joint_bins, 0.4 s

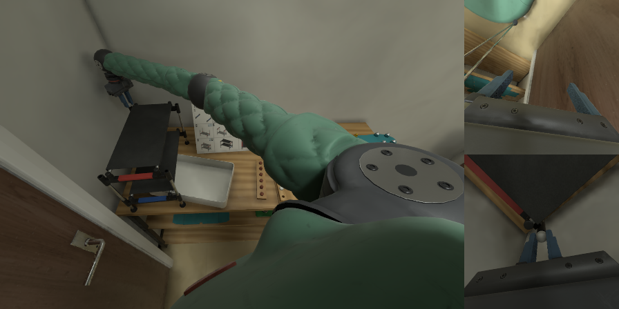R joints 76 11 -68 41 67 -91 -1, 1063 -119 1118, 0 0 -100, -47 88 0, 19. L joints -57 34 -15 121 -19 -34 38, 155 300 696, 49 -6 -87, 21 98 5, 110. Torso joints 900. Base. Head -38 50. Camera 120 -45 1655, 50 -40 -77, -62 -79 0

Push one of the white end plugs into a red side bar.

126 126 128 122 127 132 125 0 129 128 128 128 129 127 128 255 128 128 128 128 128 128
